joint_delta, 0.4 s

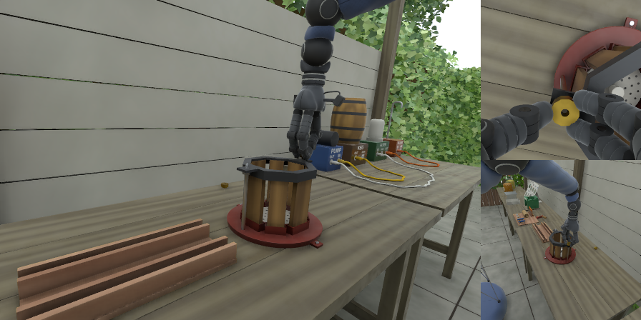R joints 16 120 -34 114 -64 19 39, 432 -765 187, 0 0 -100, 41 91 0, 15, tips 0 -18 176, 15 21 177, -15 17 177. Torso joints 642. Base. Camera 409 -43 297, 27 -94 -20, -96 -29 6

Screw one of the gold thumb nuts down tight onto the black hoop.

R536475498498456487929485t500526487i500480492m500482492 B500500500
